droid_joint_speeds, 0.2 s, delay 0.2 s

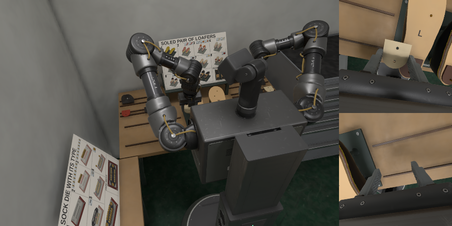R joints 118 34 -118 122 -68 9 -4, 472 -238 170, 9 0 -100, -2 -100 0, 69. L joints 124 13 -110 138 -66 2 31, 402 117 198, 24 0 -97, -1 -100 0, 56. Torso joints 660. Base. Camera -488 326 1057, 71 -8 -70, -18 -98 -7

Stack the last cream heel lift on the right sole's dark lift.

[-0.17, 0.21, -0.16, -0.60, 0.05, 0.00, -0.79, 0.38, -0.01, -0.21, 0.07, -0.03, 0.00, 0.01, 0.18, 0.58, 0.000, 0.000, 0.000, 0.00]
